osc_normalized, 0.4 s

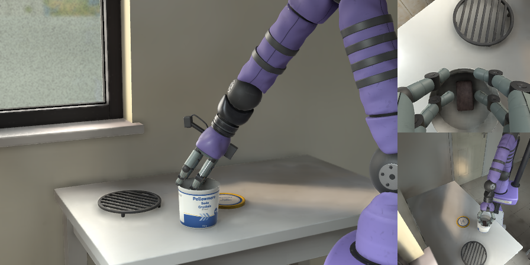R 530 -53 101, 50 8 -86, 17 -99 0, 32, tips 19 -26 146, 18 22 145, -18 23 146, -18 -22 146. Camera -22 1054 501, 42 -88 -22, -90 -43 1

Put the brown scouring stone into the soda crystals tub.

[0.001, -0.001, 0.010, 0.000, 0.000, 0.000, 0.32, 0.000, -0.009, 0.002, 0.000, 0.019, 0.004, 0.000, 0.026, 0.002, 0.000, -0.037, 0.001]
